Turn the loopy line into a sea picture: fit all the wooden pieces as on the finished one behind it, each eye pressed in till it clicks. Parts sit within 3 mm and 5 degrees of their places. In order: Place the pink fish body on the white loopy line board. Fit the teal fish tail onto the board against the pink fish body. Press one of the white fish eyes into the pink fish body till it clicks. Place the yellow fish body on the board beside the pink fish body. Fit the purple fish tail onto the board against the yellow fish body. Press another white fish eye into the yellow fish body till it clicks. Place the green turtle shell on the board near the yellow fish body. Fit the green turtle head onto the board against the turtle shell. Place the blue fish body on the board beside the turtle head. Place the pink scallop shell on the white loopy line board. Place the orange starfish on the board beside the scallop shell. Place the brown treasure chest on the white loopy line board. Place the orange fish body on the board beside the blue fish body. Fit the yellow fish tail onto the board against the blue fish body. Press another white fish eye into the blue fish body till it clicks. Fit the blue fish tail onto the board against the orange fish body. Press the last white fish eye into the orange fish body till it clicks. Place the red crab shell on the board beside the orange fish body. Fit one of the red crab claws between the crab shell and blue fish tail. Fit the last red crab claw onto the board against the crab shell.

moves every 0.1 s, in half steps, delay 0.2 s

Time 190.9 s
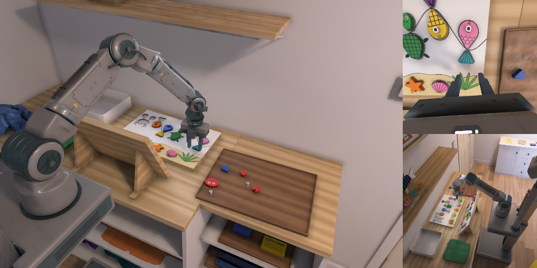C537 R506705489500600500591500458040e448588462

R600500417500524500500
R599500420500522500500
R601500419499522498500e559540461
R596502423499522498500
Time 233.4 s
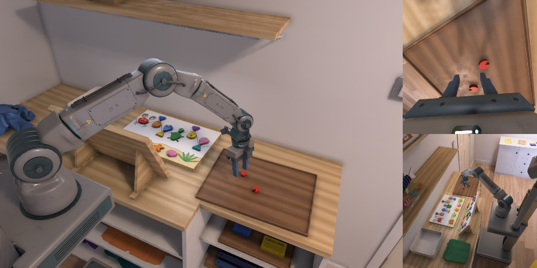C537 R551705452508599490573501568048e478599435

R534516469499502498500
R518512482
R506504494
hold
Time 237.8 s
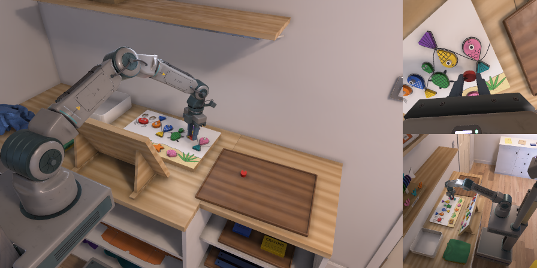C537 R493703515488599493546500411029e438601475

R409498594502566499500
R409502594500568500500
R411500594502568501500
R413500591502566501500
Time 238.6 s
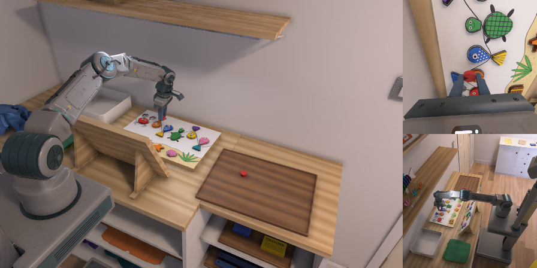C537 R456703554488599506453500412029e415613485

R467514535502528501500
R481510520500516500500
R492506509
R499504502500502500500
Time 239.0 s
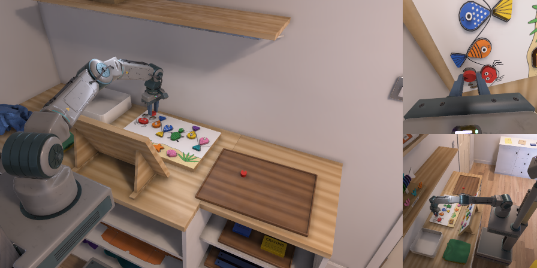C537 R446706565490599509431500428029e412619486

hold
hold
hold
hold
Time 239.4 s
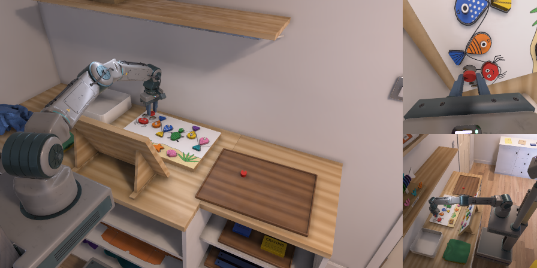C537 R446706565490599509430500428029e412620486

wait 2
R500510500
R499520498500502500500
R501524498
R502518499
R500514500
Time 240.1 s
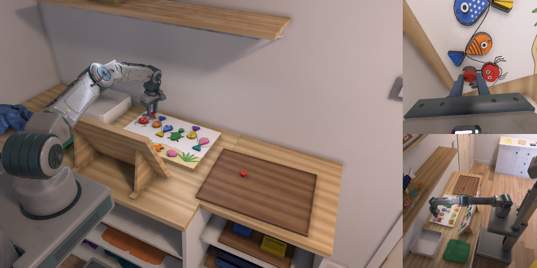C537 R446710565490599509430500429029e413622486

R500512500
R500510500
R500508500
hold
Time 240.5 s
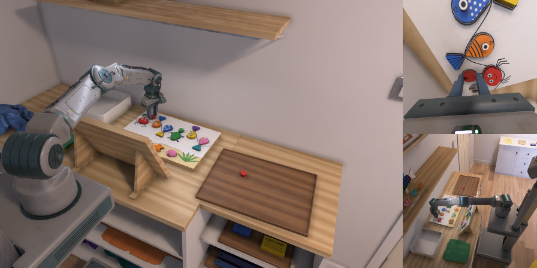C537 R446712565490599509430500429029e413624486

hold
R500504500500500500510
R500504500500500500508
hold
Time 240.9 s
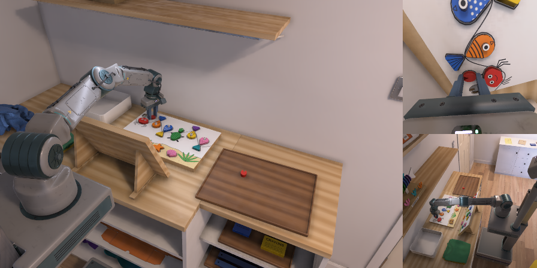C537 R446713565490599510430500429039e413625486

hold
R500498500
R500494500
R501482498
R505468496500498500500
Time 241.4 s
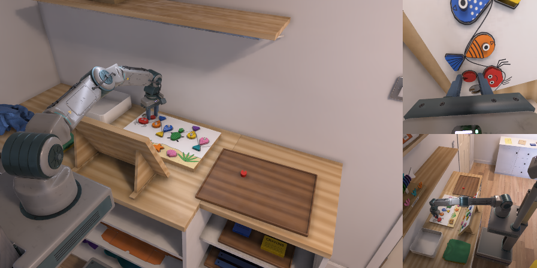C537 R446713565490599509430500429037e413624486

R518464484499490498500
R542472460499478496500e501458498
R569480437497464497500e512456490
R589488421496454495500e531460491
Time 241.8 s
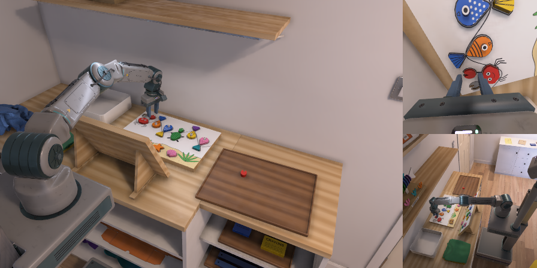C537 R450706561491599508436500423037e413617486

R600496409496448493500e538462488
R603500406496444493500e541466483
R603500406496444493500
R605500405498444492500
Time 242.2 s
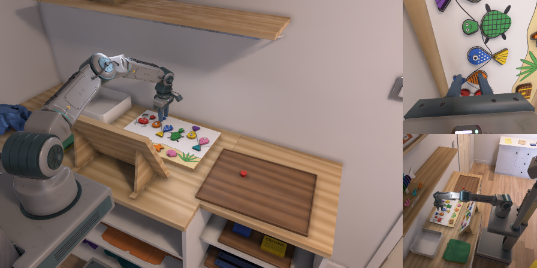C537 R470705542493600503467500405037e420609483

R605500404498444492500
R603498406500444492500
R602500409500446492500
R602500409500446492500
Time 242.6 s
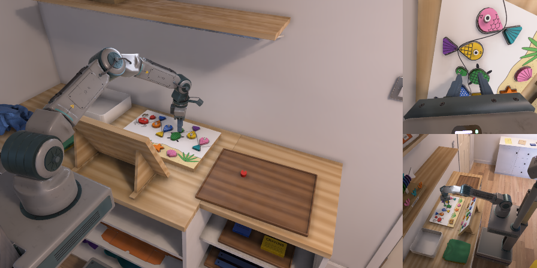C537 R491705522498600500508500400037e432602477

R603500406502444491500e564482462
R603498406502444493500
R601500407502444493500
R602498409504444493500
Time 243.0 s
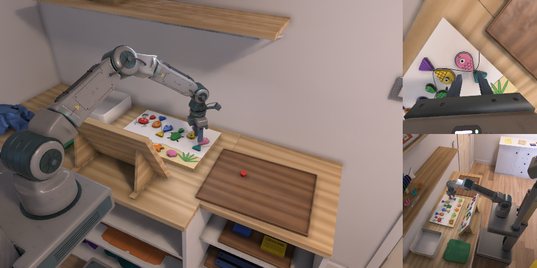C537 R510705505502600501542500409037e446598469

R601500407505446494500
R601500407505446494500
R595504413505446496500
R586508420505450496500e569524431
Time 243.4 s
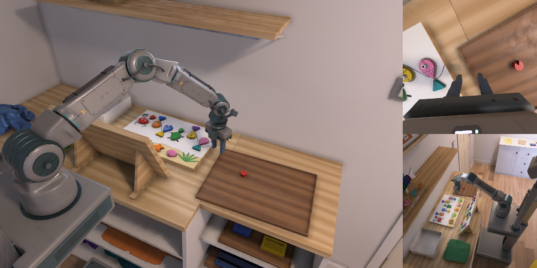C537 R531705485505600506574500433037e463597454

R571512432505460496500
R554516450504470499500
R534516469502480499500
R518510484502490499500
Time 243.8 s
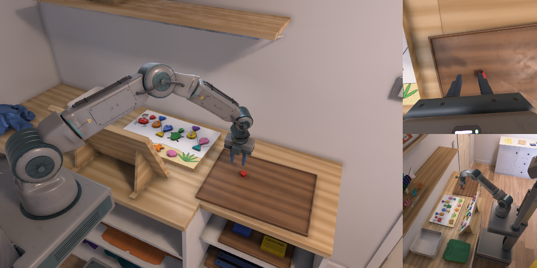C537 R549707469505599512592500461037e475603441

R506504494501496498500
R502500499
hold
hold
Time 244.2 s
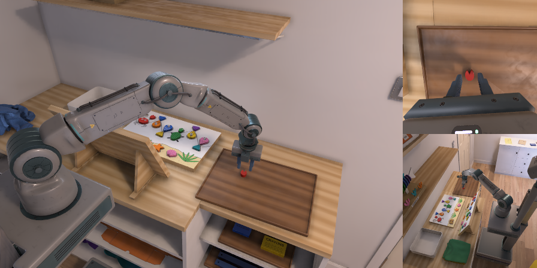C537 R552709466505599514595500468037e477605438

hold
hold
R500510500500500500497
R498522501
R498528501
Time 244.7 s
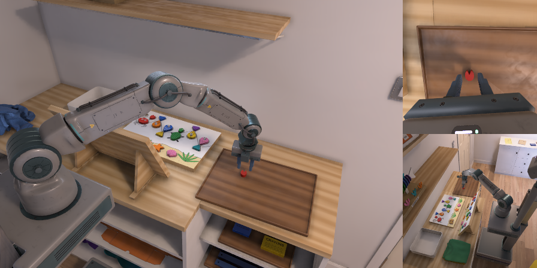C537 R552709466505599514595500468035e477605438

R498528501
R500522500
R502512499
R502504499
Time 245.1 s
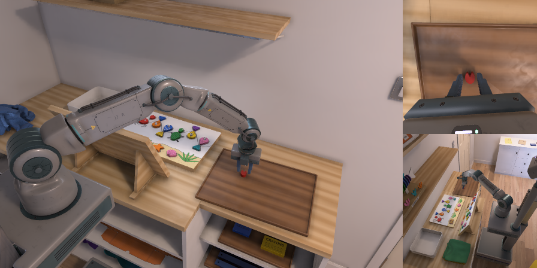C537 R552715466505599513595500468034e478609438

R500502500
hold
hold
R500500500500500500466
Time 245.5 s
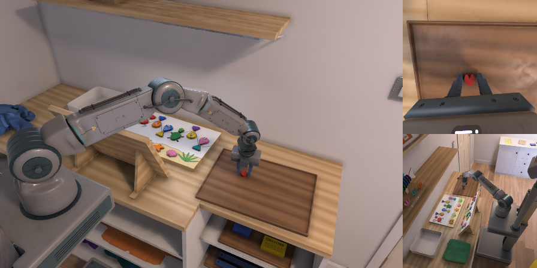C537 R552716466505599514595500468034e479609438

hold
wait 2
R499498498
R499494498
R498486501
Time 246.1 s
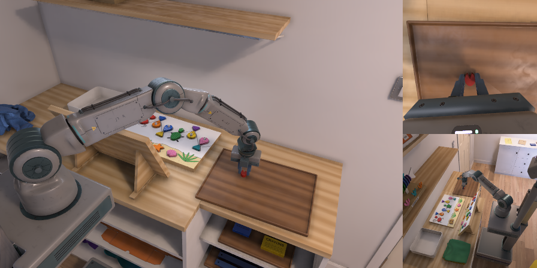C537 R552716466505599514595500468024e479609438

R492470507
R482454518
R459450537
R434456560498498501500
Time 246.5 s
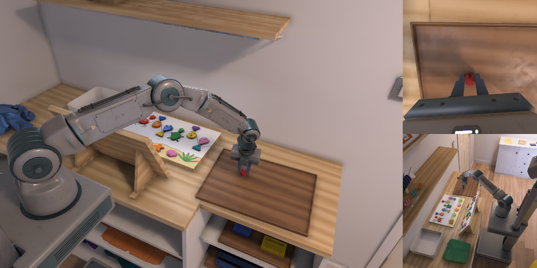C537 R551711467505599514595500468024e477604439

R415470578
R407484585500498500500e439460554
R403496586501498502500e438470552
R403498586501496502500e440478550
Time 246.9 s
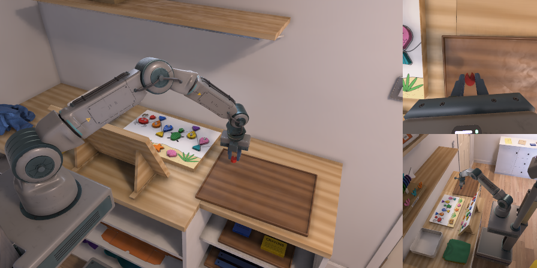C537 R534703483505599513595500469024e466593449

R403500588
R403500588500498500500
R403500588500498500500
R403500586500498500500
